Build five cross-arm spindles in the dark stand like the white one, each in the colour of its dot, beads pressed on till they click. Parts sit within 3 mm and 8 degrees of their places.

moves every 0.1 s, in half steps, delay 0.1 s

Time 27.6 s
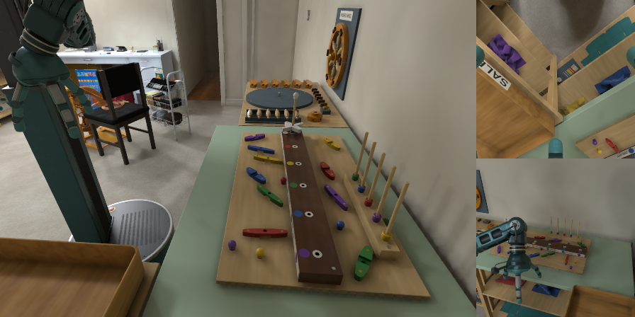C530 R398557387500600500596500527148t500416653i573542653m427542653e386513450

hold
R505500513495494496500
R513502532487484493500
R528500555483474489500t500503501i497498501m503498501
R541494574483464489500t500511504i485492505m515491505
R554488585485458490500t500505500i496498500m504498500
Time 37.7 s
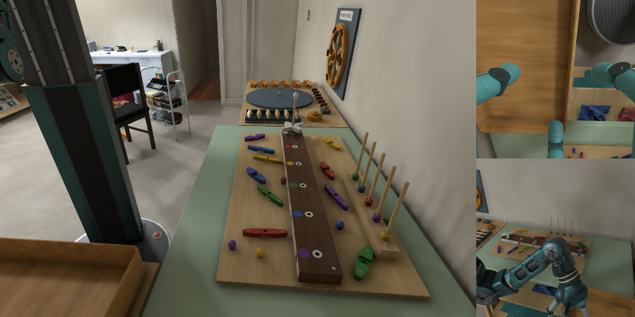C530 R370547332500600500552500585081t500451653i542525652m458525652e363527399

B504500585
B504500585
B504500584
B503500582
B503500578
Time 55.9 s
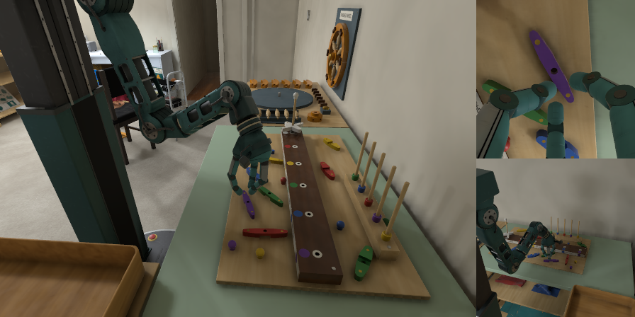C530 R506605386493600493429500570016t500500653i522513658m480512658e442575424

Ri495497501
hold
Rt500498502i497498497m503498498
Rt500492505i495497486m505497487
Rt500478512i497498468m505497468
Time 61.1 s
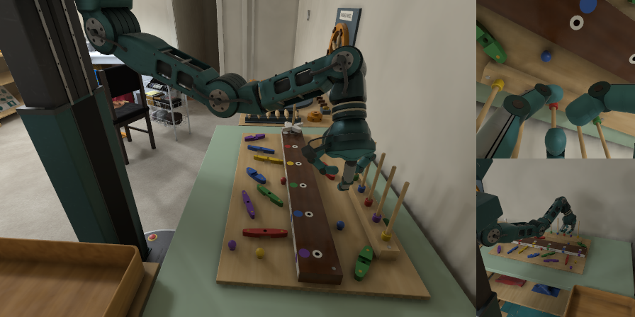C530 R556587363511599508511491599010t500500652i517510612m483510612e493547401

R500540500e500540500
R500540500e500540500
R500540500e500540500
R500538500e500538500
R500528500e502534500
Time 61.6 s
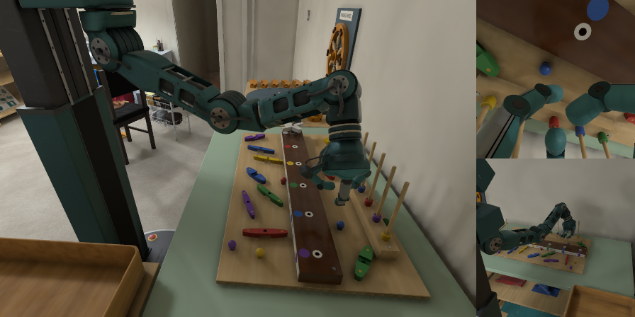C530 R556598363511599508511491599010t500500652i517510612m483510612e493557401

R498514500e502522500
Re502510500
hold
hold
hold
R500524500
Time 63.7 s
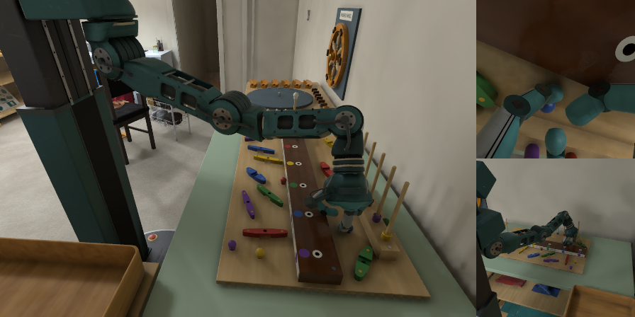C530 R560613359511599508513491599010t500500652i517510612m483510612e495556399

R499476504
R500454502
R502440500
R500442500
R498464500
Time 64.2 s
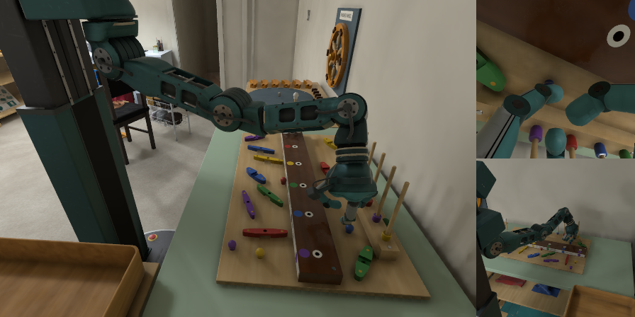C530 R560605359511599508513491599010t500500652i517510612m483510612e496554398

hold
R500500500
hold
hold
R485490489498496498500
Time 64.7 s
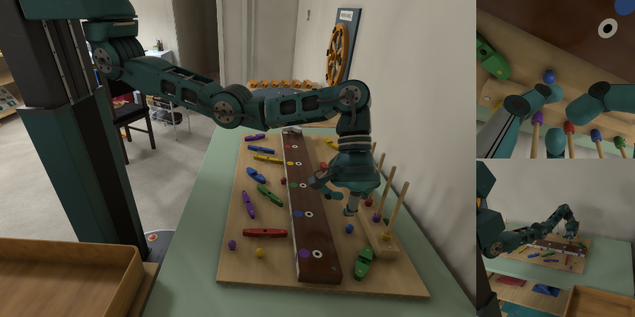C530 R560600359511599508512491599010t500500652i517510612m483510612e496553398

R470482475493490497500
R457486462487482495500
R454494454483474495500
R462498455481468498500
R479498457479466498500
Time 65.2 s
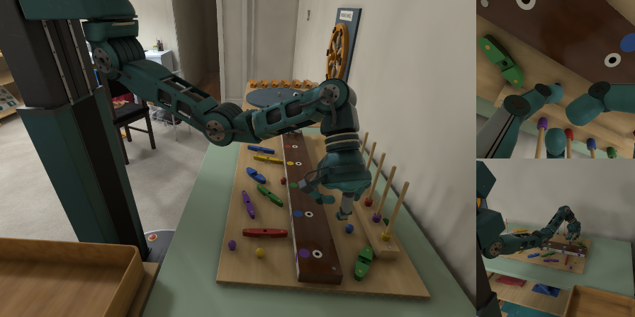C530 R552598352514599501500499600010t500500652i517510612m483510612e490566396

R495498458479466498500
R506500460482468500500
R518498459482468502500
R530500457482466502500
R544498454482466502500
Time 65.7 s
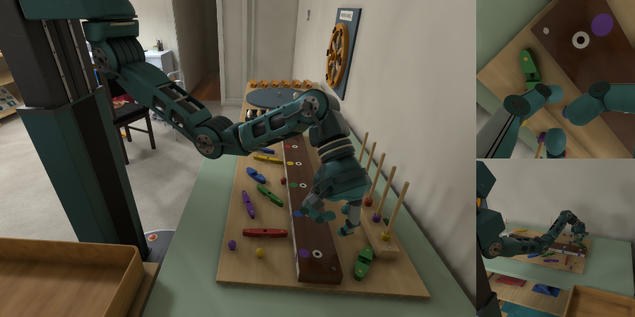C530 R551597340516598488471516594010t500500652i517510612m483510612e485571394

R549500453482468504500
R550498457484474503500
R542498467490482502500
R525498481494490499500
hold
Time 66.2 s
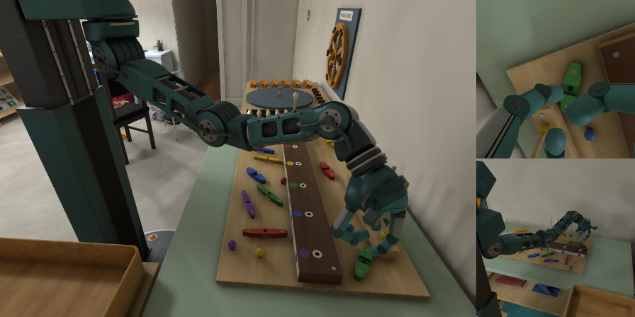C530 R563597329516597479447526581010t500500652i517510612m483510612e489559389

R502502500
hold
hold
R500526502
R500550502
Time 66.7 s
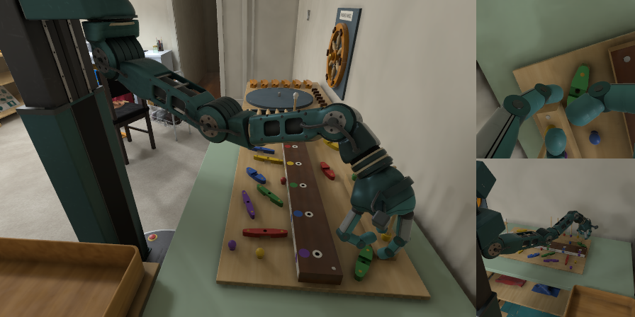C530 R564597328517596478446528580010t500500652i517510612m483510612e489558389

R500554502
R502538500
R500530500
R498528500
R498526500502500500500
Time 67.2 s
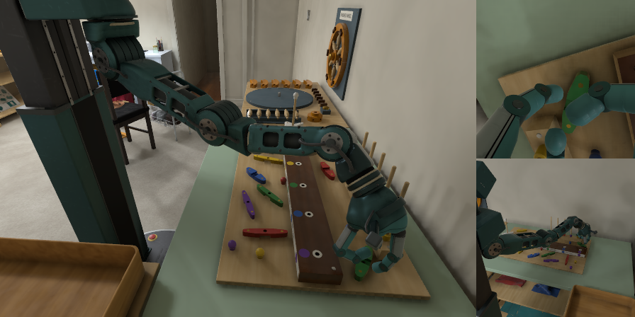C530 R564608328517596478446528580010t500500652i517510612m483510612e489560389

R500522500
R502516500
R500510500
R497504505
R494500511
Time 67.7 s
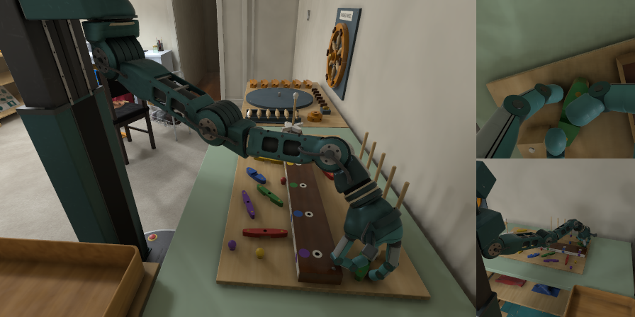C530 R564613328517596479446527580010t500500652i517510612m483510612e489560389

R493500516500498500500
R495500515
R496500511
hold
R500500500
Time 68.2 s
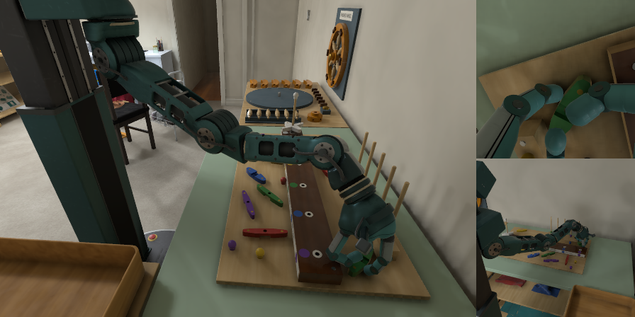C530 R563613331518596479446527579010t500500652i517510612m483510612e487566391

R501496496
R501476496
R500458498
R500466500
hold
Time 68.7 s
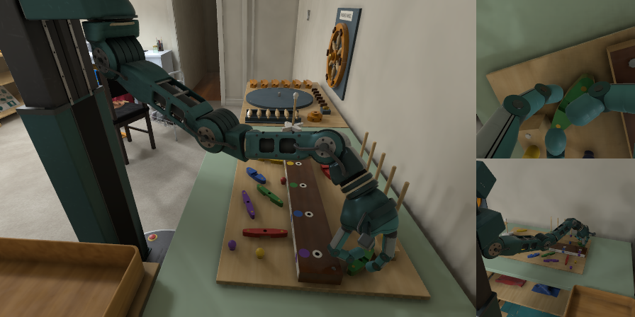C530 R563609331518596479446527579010t500500652i517510612m483510612e487565391

hold
hold
R501470504
R500442512502502500500
R502432540504504501500
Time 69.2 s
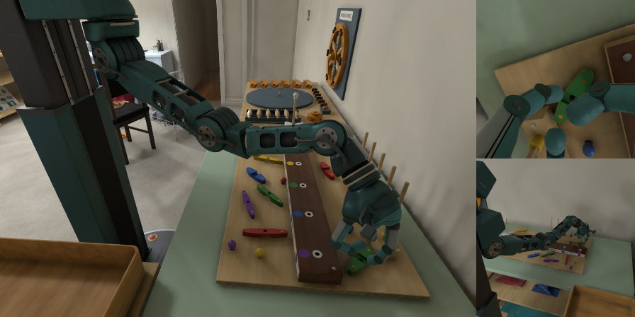C530 R563603331518596479446527580010t500500652i517510612m483510612e487565391

R502442571509504502500
R503464595509502504500
R504488605509502506500
R503504612512502508500
R503506612511504506500
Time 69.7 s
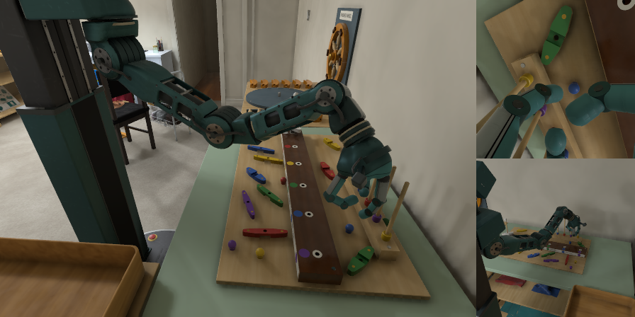C530 R564594353515598486447520583010t500500652i517510612m483510612e490567399

R505506611512504508500
R505506611510502508500
R504504609510502508500
R504506609508502509500
R504506609508500511500
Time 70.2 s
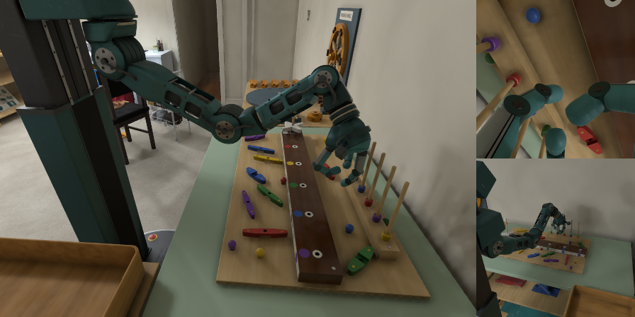C530 R564595382508599494449509585010t500500652i517510612m483510612e494570413

R505506611508498509500
R504506607506496509500
R502506600504496507500
R503504581503496505500
R502502559503496504500
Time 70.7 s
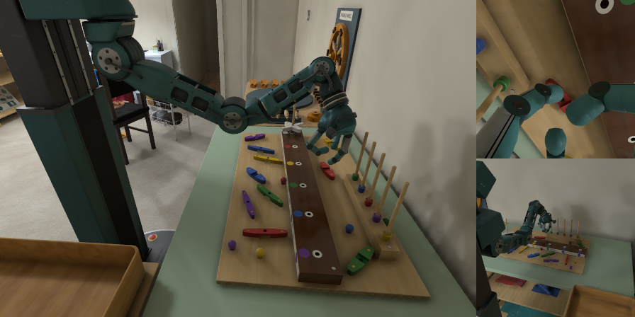C530 R565597409501600499446502584010t500500652i517510612m483510612e496570427

R503500532
R500500510
hold
hold
hold
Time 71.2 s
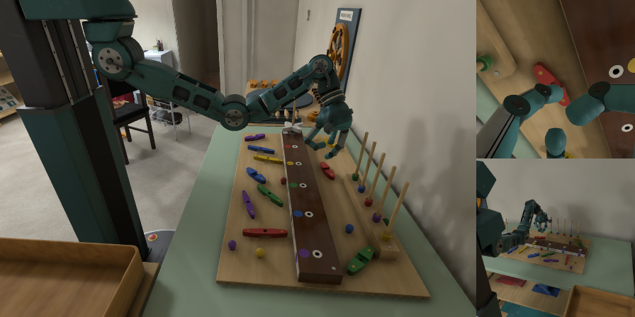C530 R565597415500600500445500584010t500500652i517510612m483510612e497569431

hold
R500526500500498500500
R500550500
R500554500
R502540500
R500532500
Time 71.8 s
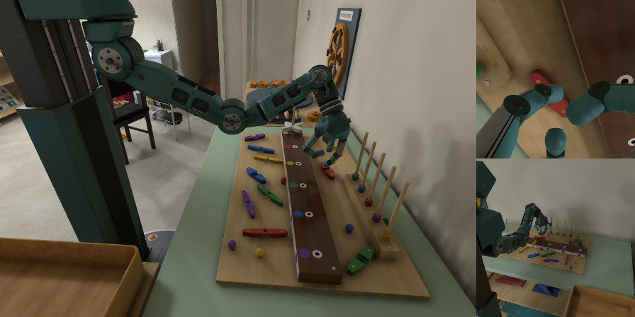C530 R565604415500600500445500583010t500500652i517510612m483510612e495572431

R500530498
R500526500
R500522500
R500516500
R500510500
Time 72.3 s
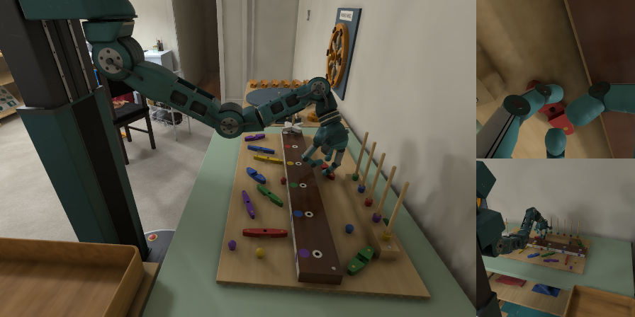C530 R565612415500600500445500583010t500500652i517510612m483510612e493575431

R507504503500498500500
R515500505
R522498508
R522500508500498500500
R522500508
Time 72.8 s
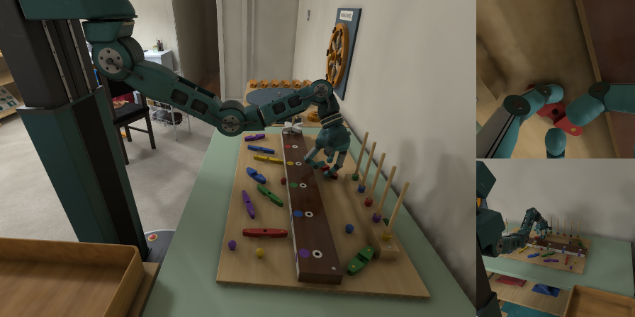C530 R568613416500600500444500583010t500500652i517510612m483510612e494573431

R518498507
R511498504
hold
R500500498
R498496498
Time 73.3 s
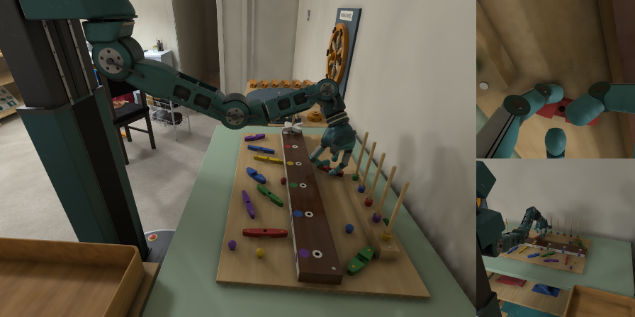C530 R572613417500600500443500582010t500500652i517510612m483510612e497568432

R498476498
R498454498
R500440498
R500444500
R500462500
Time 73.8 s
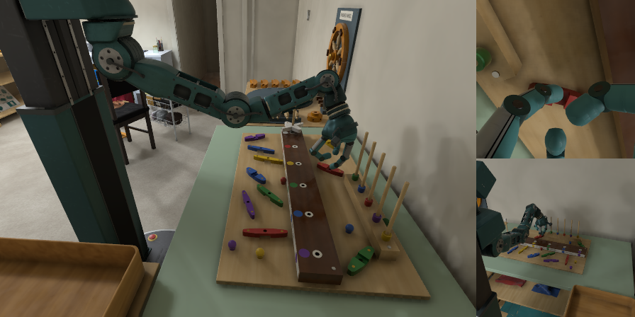C530 R571605417500600500443500582010t500500652i517510612m483510612e498567432

hold
hold
hold
R507490513500494498500
R514482530499488496500
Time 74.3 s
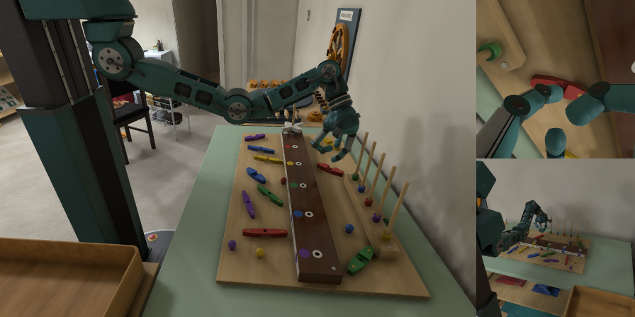C530 R571600417500600500443500582010t500500652i517510612m483510612e499564432

R524482554500480492500
R532492573500474490500
R535498581500470488500
R535500579499468486500
R534498575499468484500
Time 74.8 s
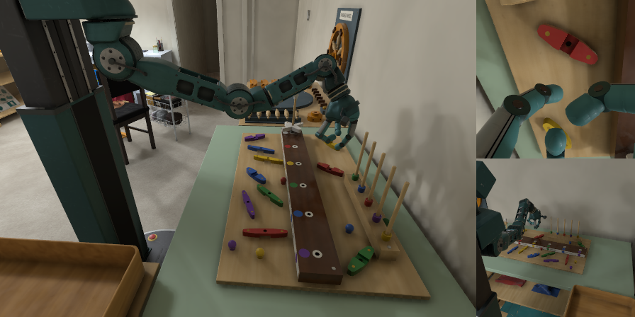C530 R579598433508600500427506568010t500500652i517510612m483510612e499563438

R534498575499470484500
R534498577499470484500
R535498579499470484500
R534498577499472486500
R532498573500474488500
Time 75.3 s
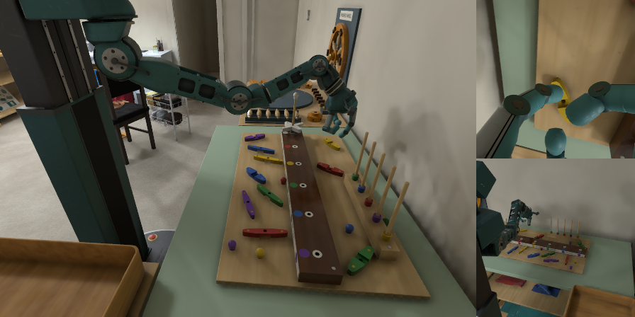C530 R588597453521598503413518545010t500500652i517510612m483510612e498563446

R527498562500480490500
R520498545498486492500
R511498524499492496500
hold
R502500500
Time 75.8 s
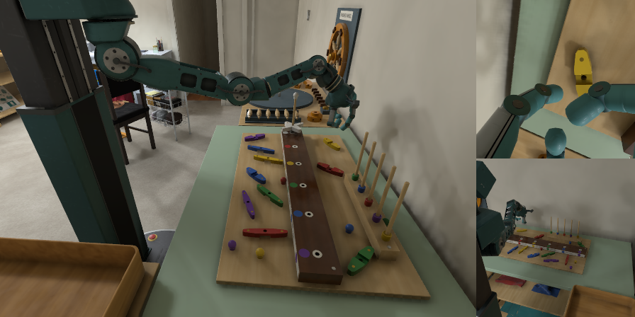C530 R593597465526596505408524533010t500500652i517510612m483510612e499557452

hold
hold
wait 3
R502500498
hold
hold
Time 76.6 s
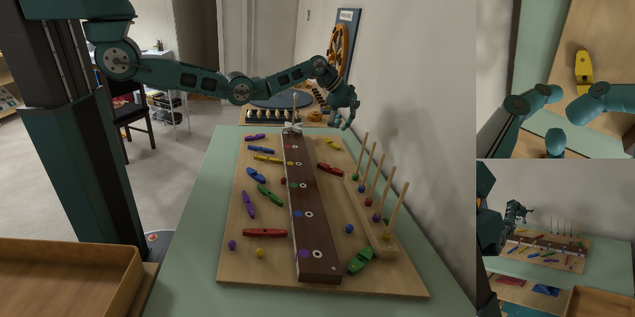C530 R594597465527596505409524533010t500500652i517510612m483510612e499557452

hold
R498524502
R498550502
R498554500500500500500
R500540500
R500530500
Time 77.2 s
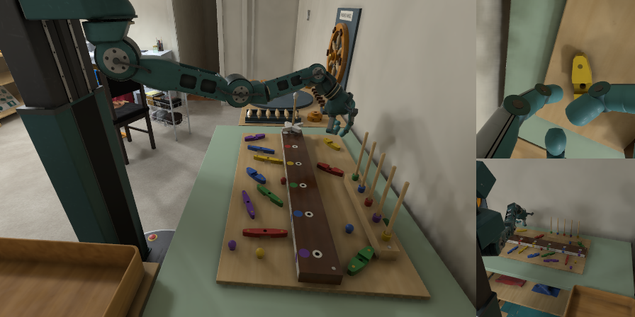C530 R594604465527596505409523533010t500500652i517510612m483510612e498559452

R500528500
R500526500
R500522500502500498500
R500516500
R498510500
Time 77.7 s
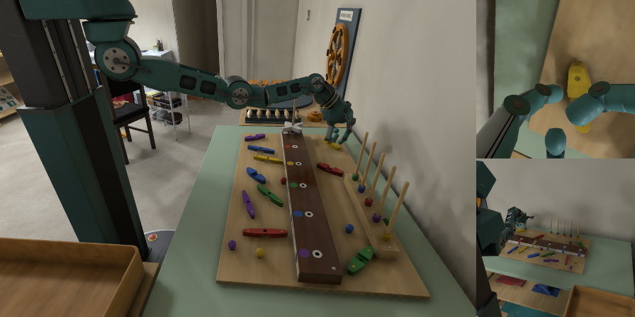C530 R594611465527596505409524533010t500500652i517510612m483510612e498561452

R490504500
R478502501
R471500500
R469498500
R469500500
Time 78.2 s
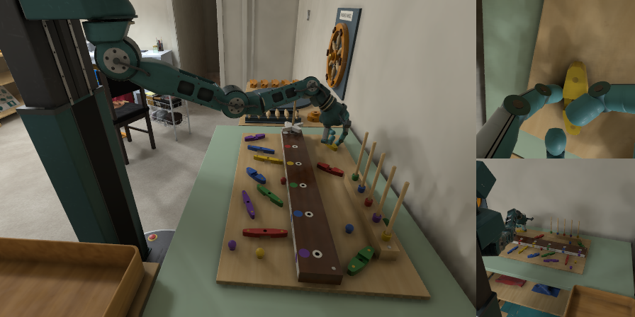C530 R590613465528596506409524533010t500500652i517510612m483510612e494569451

R469500500498498502500
R471500500
R474500501500498500500
R484502499
R494502499
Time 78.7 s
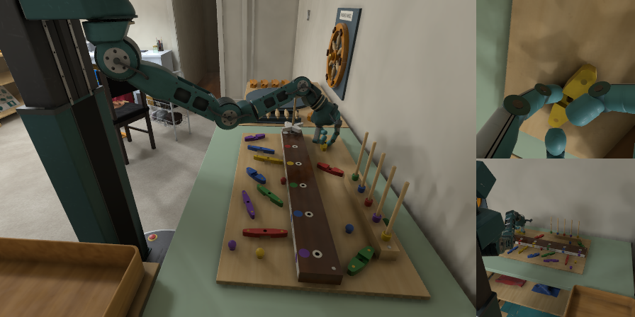C530 R582613465528596506409524532010t500500652i517510612m483510612e489578451

R502500500
R504496501
R504476499
R502458500
R500466500
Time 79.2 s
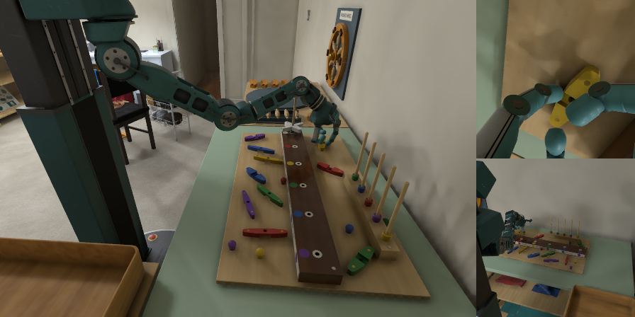C530 R582611465527596506408524532010t500500652i517510612m483510612e489578451

R498488500
R500498500
hold
hold
hold
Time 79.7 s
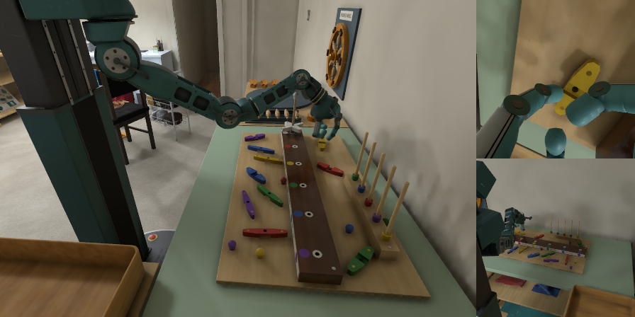C530 R582607465527596506408524532010t500500652i517510612m483510612e490576451

R500496500
R500490500e500490500
R500484500e500482500
R500488500
hold
hold
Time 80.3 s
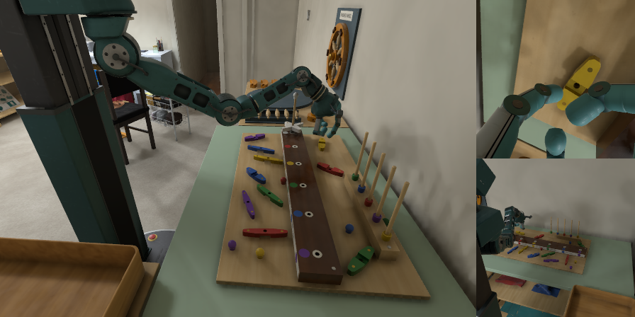C530 R582604465528596506408524532010t500500652i517510612m483510612e490574451

hold
R500498500
hold
Rt500493503i501501506m499501506
Rt500475508i512507526m488507526
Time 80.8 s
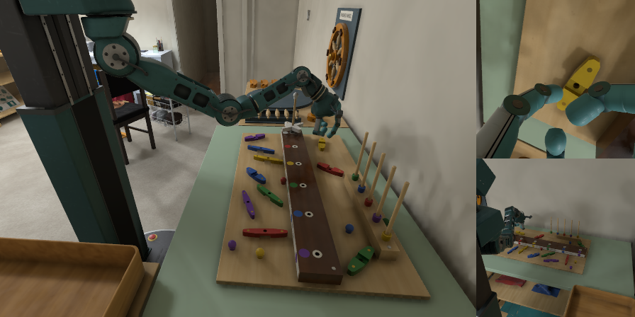C530 R582604465527596506408524532010t500500652i517510612m483510612e490574451

Rt500444507i535520539m465520539
Rt500434501i550529533m450529533
Rt500443493i545526515m456526515
Rt500468493i526515502m474515502
Rt500484494i510506498m490506498
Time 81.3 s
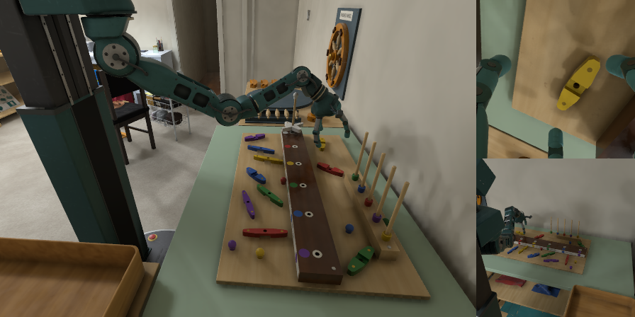C530 R582604465527596506408524532126t500432658i563536654m437536654e490574451

hold
Rt500499499i500500499m501500500
R500490498t500509500i494497500m506497500
R497476496t500514500i490494500m511494500
R492472483500502500500i489494500m510494500
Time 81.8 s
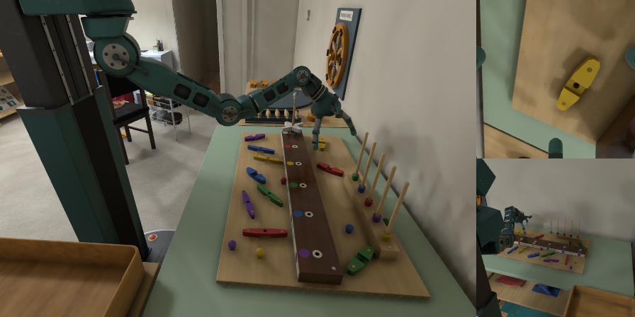C530 R582604465527596506408524532146t500419653i571541652m429541653e490574451

R482484463500506502500t500507500i490494500m510494500
R475494446498508502500t500504500i490494500m510494500
R471494439498508502500t500504500i490494500m510494500
R471494437499508504500t500505500i490494500m510494500
R472494434499508504500t500507500i490494500m510494500
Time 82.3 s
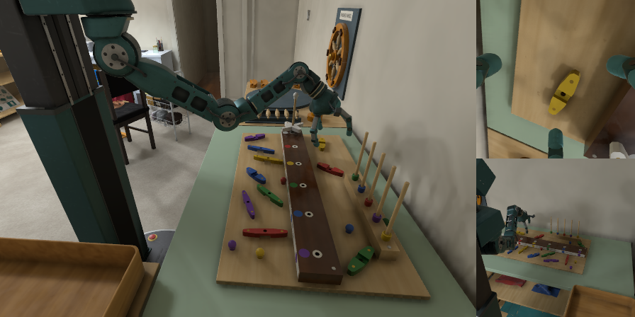C530 R577599455527596504410524536112t500433653i554531653m446531653e488578447

R472494436499508504500t500508500i490494500m510494500
R472494434499508504500t500509500i490494500m510494500
R474492434499510504500t500509500i490494500m510494500
R474492434499510504500t500509500i490494500m510494500
R476492435499510504500t500508500i490494500m511494500
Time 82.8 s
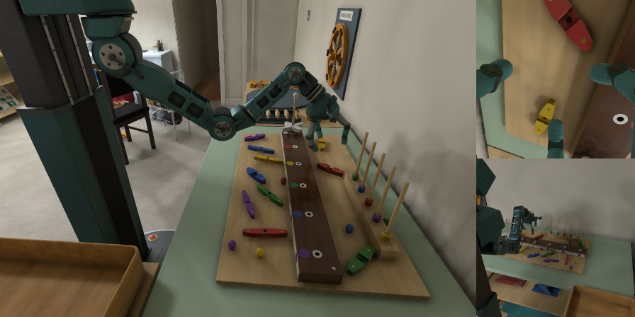C530 R570598438524597502412521543082t500445653i540523653m460523653e486582439

R478494433499510504500t500510500i490494500m511494500
R480494433499510504500t500512500i491495500m506497500
R480494433499510504500t500512500i495497500m505497500
R482492432499510504500t500513500i496498500m503498500
R484492432499510506500t500502499i497498499m504498499
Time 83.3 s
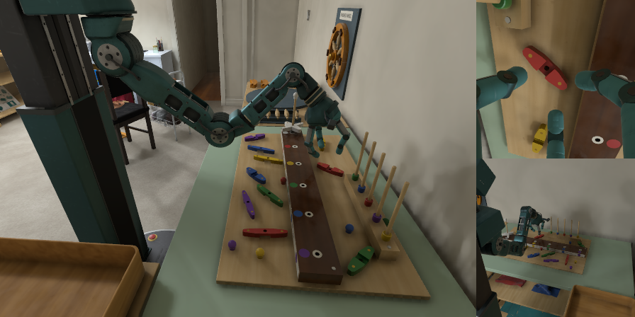C530 R564596421521598499416518550051t500461653i527515653m472516653e485583431

R486492431499510506500t500504499i493496498m508496498
R488492431499510504500t500504500i499500500m501500500
R490492431499510504500t500504499i498499499m502499499
R492492430499510504500t500500501i503502501m497502501
R494492430501510504500t500502500
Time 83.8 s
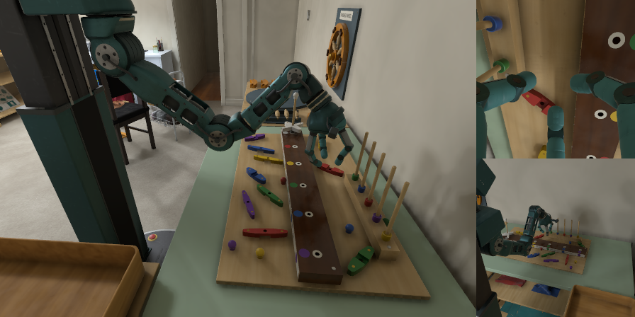C530 R560594403516599497420515558039t500469652i523513652m477513652e486581422

R496492429501510504500
R498492429501510504500
R498494431499510504500
R502492430499510504500
R502492430501510504500
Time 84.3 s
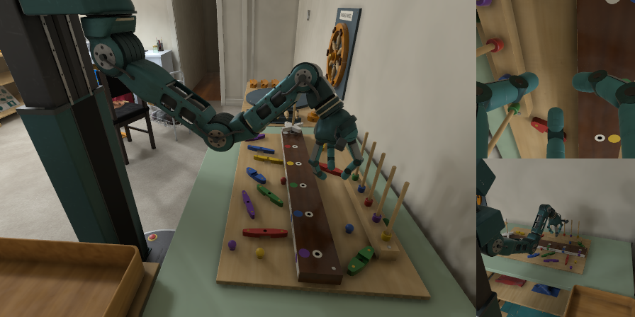C530 R559592384512599496425511565041t500471652i525514652m475514652e488576413

R504492430501508504500
R506492429501508504500
R508492429500508502500
R508492429500508502500
R508494431500508502500
